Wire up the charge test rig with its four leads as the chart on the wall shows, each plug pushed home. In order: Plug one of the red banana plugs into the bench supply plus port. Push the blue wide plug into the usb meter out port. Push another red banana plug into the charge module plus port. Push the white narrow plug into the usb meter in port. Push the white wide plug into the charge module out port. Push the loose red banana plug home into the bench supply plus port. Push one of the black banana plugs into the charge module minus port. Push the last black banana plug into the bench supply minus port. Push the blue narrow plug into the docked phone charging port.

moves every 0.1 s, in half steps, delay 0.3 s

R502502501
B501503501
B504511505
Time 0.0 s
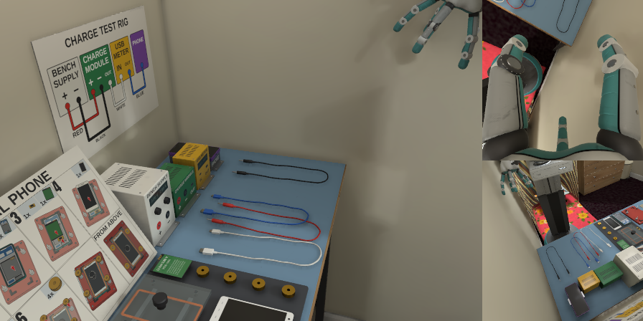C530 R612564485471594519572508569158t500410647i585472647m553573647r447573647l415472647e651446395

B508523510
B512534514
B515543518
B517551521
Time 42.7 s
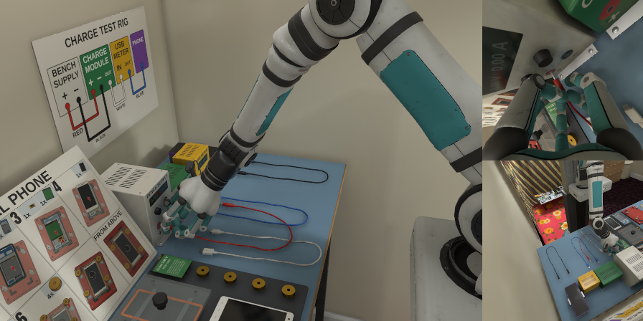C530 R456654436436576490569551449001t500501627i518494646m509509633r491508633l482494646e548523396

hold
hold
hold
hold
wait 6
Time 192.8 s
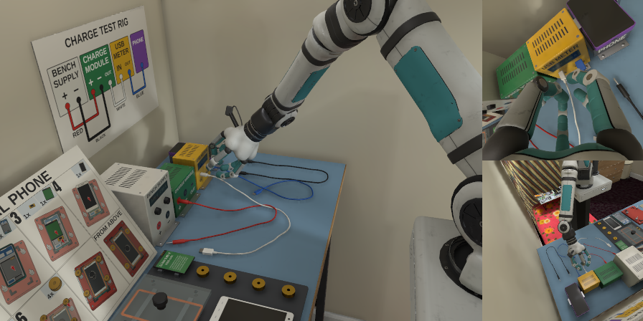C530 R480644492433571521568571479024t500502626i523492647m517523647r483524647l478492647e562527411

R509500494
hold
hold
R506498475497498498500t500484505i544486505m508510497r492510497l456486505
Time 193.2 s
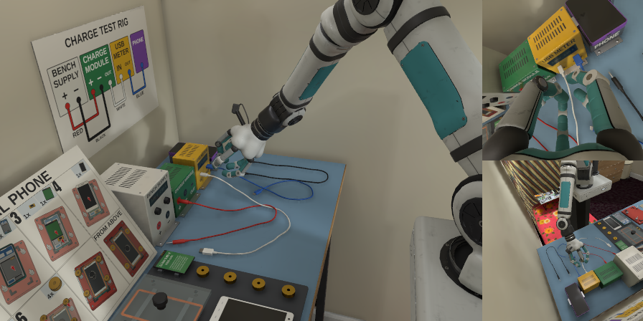C530 R484641490432570522567571480024t500502626i523492647m517523647r483524647l477492647e565524410

R508494449495498494500t500475507i590471482m505507493r495507493l410471482
R510490423491498486500m502503489r498503489
R512490404487498480500m497497489r503496489
R509494390488498476500m495494493r505493493
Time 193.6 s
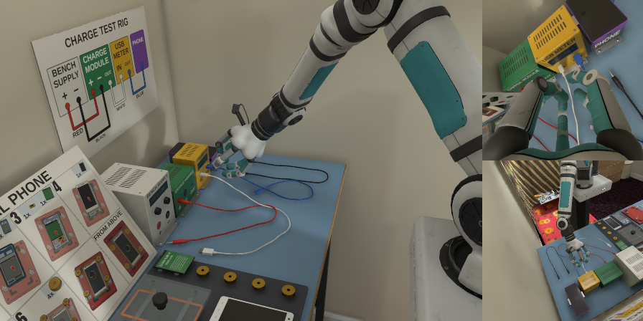C530 R484642489433571521568570479026t500499627i530490650m518525646r482525646l470490650e565523409

R503500385489496474500m495492496r505492496
R496510385493494475500t500490501i501500499m501500500r499501500
R487520386496492475500t500505494i498501502m494491494r506492494l503501503
R481528388498490476500t500502500i500500499m497497500r503497500l499500500
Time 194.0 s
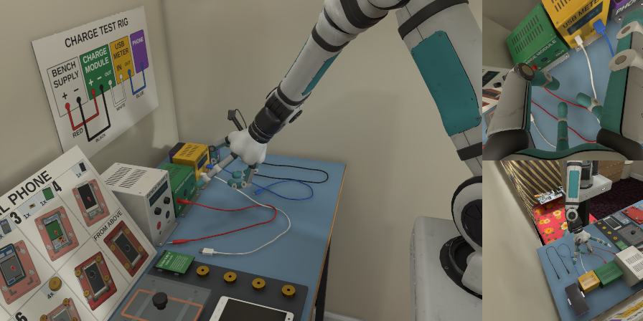C530 R486640469442581514577559475040t500478633i611464631m518526634r482525634l389464631e565514398

R476532395500488480500r503496500
R476532408501488486500t500499502m500500502r500500502
R480528423500488490500
R487522440498490493500i500500501
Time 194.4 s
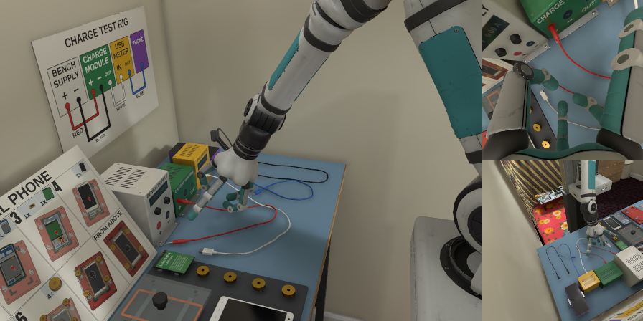C530 R483643445458590509588543478029t500478630i611464631m514519631r486519631l389464630e562510386

R491516458498492496500
R498508479i500500501
hold
hold
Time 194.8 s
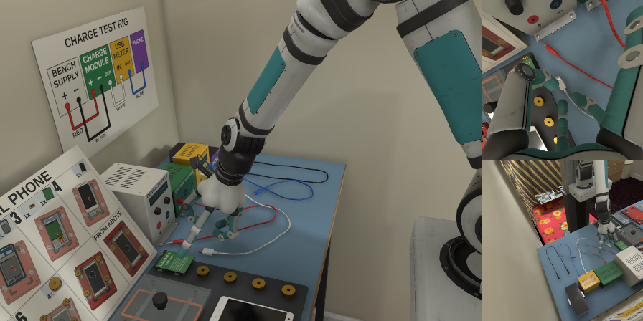C530 R477649428466594506593535486030t500477632i613464629m514519633r487519633l389464631e557510381

R504502501
Ri501499499
hold
R504502501
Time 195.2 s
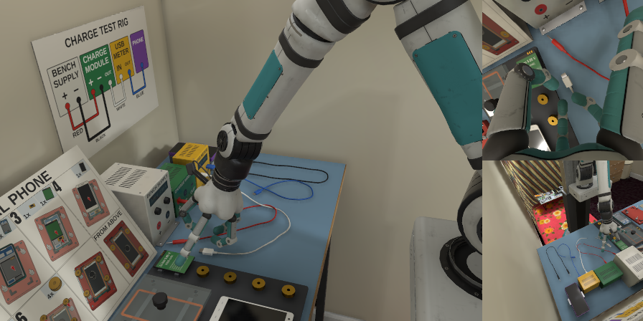C530 R477650425467594505593534487030t500477632i612464630m514519633r487519633l389464631e556510381

Ri501500499
R504502501
hold
R504502501
hold
R504512501
R506534499499498502500
R507548498497496500500
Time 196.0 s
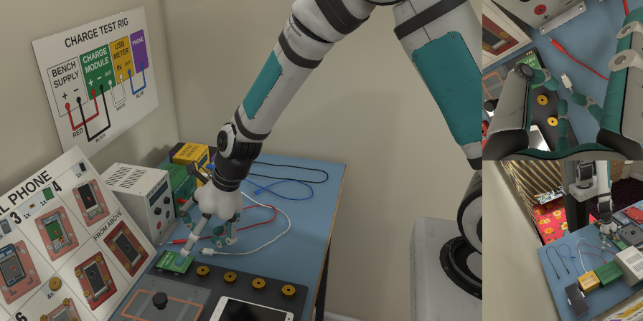C530 R477650425467594505593534487030t500477632i611464631m514519633r487519633l389464631e556510381

R507546498500496500500
R508536496500496500500
R508528496
R506518499
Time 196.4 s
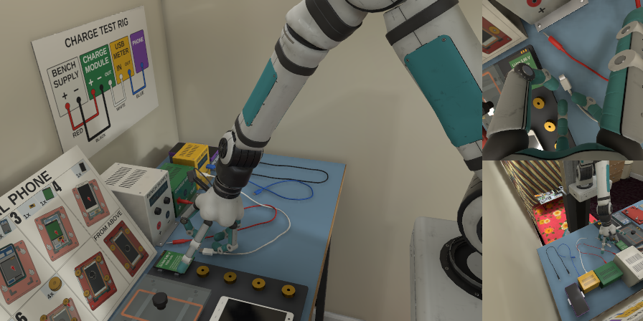C530 R477656425467594504593534488030t500477632i611464631m514519633r487519633l389464631e552513384

R506510499
hold
Rl499500499
Rl501501501
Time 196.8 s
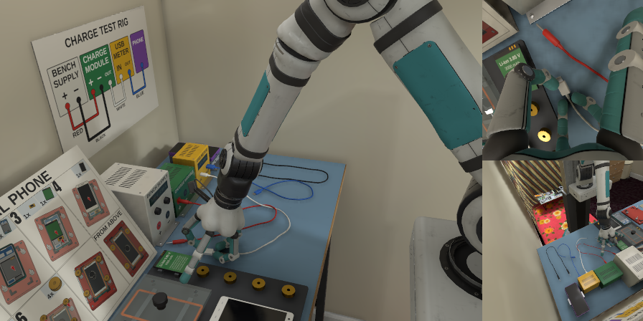C530 R477662425467594503594533490030t500477632i611464631m514519633r487519633l388463630e549516386

R507506498l499500499
Rl501501500
R507506498
R506508499l500501500
hold
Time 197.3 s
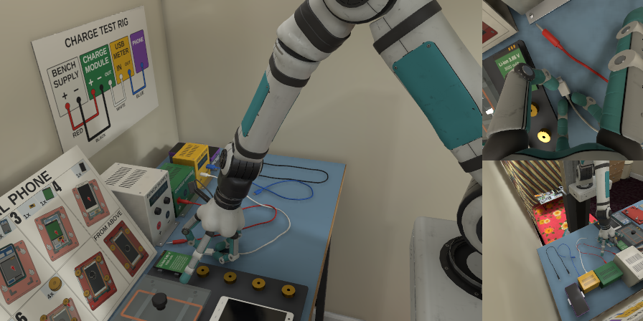C530 R477662425467594503594533490030t500477632i611464631m514519633r487519633l389464631e549516386

Rl496499496
hold
Rl495499495
hold
